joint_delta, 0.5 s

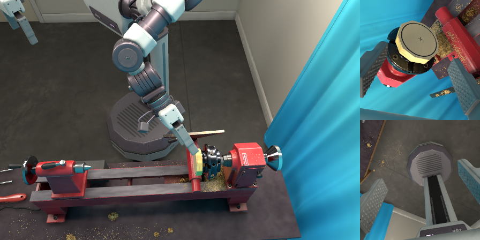R joints 141 2 -105 84 -84 52 168, 446 9 432, 0 0 -100, 0 -100 0, 104. L joints -14 135 -7 112 -74 -8 -78, 357 653 327, 1 71 -70, -33 -66 -68, 88. Torso joints 685. Camera 654 859 987, -44 -35 -83, -66 75 3

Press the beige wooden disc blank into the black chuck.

R498500500500501498501500 L731453409518537562682500 T501
